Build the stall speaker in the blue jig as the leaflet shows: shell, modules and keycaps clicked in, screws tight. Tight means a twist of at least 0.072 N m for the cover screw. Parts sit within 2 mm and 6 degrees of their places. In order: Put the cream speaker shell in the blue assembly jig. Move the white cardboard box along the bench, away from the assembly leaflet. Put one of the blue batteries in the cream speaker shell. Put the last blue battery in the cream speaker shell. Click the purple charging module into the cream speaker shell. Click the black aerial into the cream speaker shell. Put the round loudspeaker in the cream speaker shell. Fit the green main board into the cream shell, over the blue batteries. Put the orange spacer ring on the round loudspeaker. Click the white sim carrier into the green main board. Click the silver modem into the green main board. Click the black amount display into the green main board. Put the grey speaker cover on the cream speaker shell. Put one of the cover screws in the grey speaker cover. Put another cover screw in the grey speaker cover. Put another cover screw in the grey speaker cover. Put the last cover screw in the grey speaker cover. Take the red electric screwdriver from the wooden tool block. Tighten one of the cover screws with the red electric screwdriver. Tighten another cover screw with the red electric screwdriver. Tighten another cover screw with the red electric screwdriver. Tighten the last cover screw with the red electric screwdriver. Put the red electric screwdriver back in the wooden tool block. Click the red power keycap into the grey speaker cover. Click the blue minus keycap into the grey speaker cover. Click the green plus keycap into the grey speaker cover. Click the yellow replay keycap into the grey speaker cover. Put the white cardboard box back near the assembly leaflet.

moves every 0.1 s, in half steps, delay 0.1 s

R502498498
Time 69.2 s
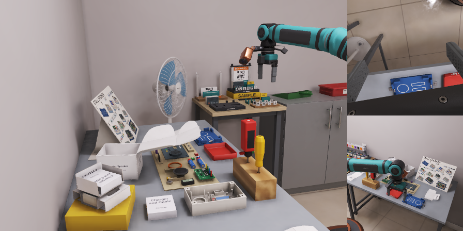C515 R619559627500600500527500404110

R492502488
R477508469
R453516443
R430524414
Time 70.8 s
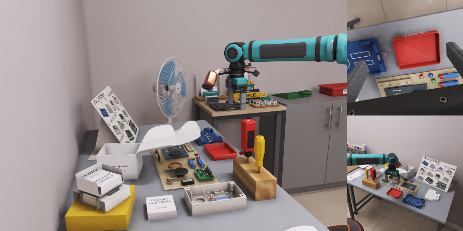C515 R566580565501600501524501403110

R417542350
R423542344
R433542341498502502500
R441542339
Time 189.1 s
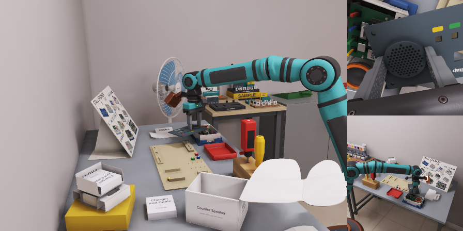C515 R527610607500600500440500420055

R550482591500382500500
R546484583500390500500
R539498565500414500500
R527510545500440500500
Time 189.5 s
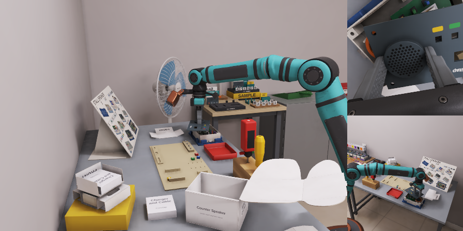C515 R535608622500600500499500400055

R515514524500466500500
hold
hold
R504496500500498500500
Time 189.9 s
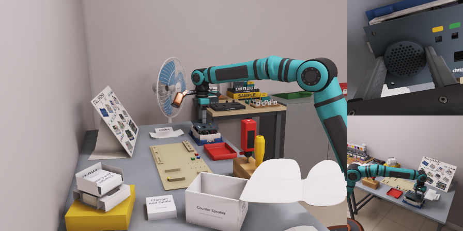C515 R537610626500600500519500402055

R502496498500498500500
hold
hold
R504512498
R504528498500498500500
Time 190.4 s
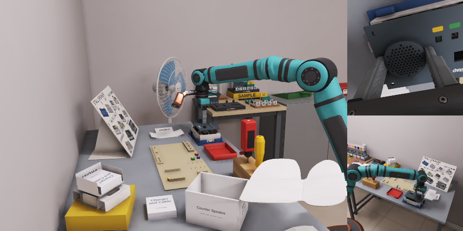C515 R537610626500600500520500402055

R504536498
R502532498
R502520498
hold
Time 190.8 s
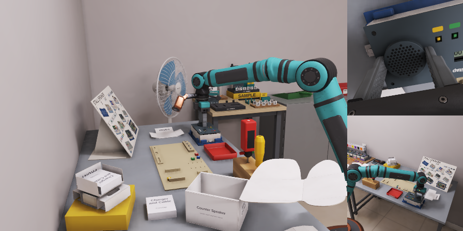C515 R537615626500600500521500402055

hold
R502502500
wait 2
R502502500500500500510
R502502500500500500508
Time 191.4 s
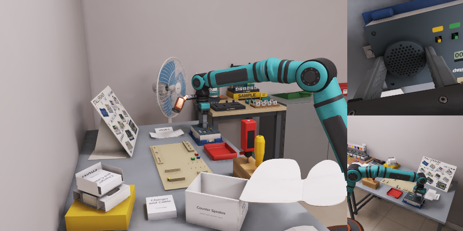C515 R537616626500600500521500402063

hold
hold
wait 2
R502478498
R498454492
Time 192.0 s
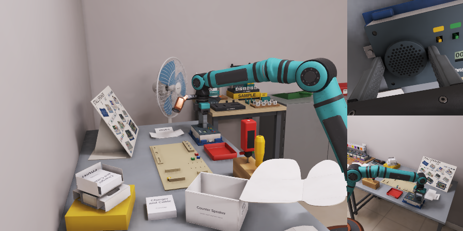C515 R537616626500600500521500402063

R475446461
R452456423
R424484390
R411504370500500500488
